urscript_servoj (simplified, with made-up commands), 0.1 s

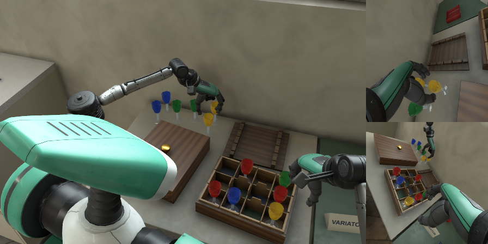R joints 130 93 -81 118 114 -84 -12, 434 -324 244, 0 0 -100, 73 68 0, 53, tips 15 13 124, 24 80 125, 7 81 125, -10 41 66, -21 39 59. L joints 108 28 -83 64 95 -62 -10, 715 83 126, 0 0 -100, -71 70 0, 53, tips 15 -13 124, 24 -81 126, 6 -81 126, -10 -40 66, -22 -39 60. Torso joints 150. Base. Camera -97 -338 880, 62 41 -66, 53 -85 -4
right: servoj([2.2709, 1.6235, -1.4070, 2.0513, 1.9949, -1.4712, -0.2140])
right: rq_move(114)
right: set_thumb([0.015, 0.013, 0.124])
right: set_index([0.024, 0.080, 0.125])
right: set_middle([0.007, 0.081, 0.125])
right: set_ring([-0.010, 0.041, 0.066])
right: set_little([-0.021, 0.039, 0.059])
left: servoj([1.8927, 0.4882, -1.4539, 1.1106, 1.6528, -1.0781, -0.1790])
left: rq_move(114)
left: set_thumb([0.015, -0.013, 0.124])
left: set_index([0.024, -0.081, 0.126])
left: set_middle([0.006, -0.081, 0.126])
left: set_ring([-0.010, -0.040, 0.066])
left: set_little([-0.022, -0.039, 0.060])
set_torso([0.150])
set_base([0.000, 0.000, 0.0000])

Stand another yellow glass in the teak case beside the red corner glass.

right: rq_move(115)
right: set_index([0.024, 0.081, 0.125])
right: set_little([-0.021, 0.039, 0.060])
left: servoj([1.8794, 0.4958, -1.4562, 1.1242, 1.6449, -1.0652, -0.1748])
left: set_thumb([0.015, -0.012, 0.124])
left: set_ring([-0.010, -0.040, 0.065])
left: set_little([-0.021, -0.039, 0.060])
set_base([0.000, 0.000, 0.0004])
